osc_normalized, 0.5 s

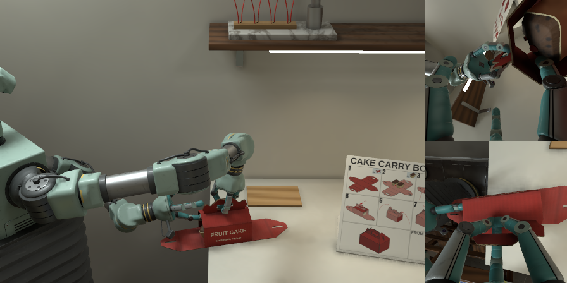R 571 -327 101, -7 18 -98, 32 -93 -19, 0, tips 0 -9 146, 6 -2 144, -6 5 146. L 522 -270 132, 77 -60 23, 24 -7 -97, 142, tips 0 82 147, 71 -41 146, -72 -41 146. Base. Camera -426 -1299 1102, 61 63 -48, 71 -70 0

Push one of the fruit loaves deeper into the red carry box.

[0.000, 0.000, 0.000, 0.000, 0.000, 0.000, 0.44, 0.000, 0.000, 0.000, 0.000, 0.000, 0.000, 0.000, 0.000, 0.000, 0.033, -0.055, 0.012, 0.000, 0.000, 0.000, -1.00, 0.000, 0.000, 0.000, 0.000, 0.000, 0.000, 0.000, 0.000, 0.000, 0.000, 0.000, 0.000]
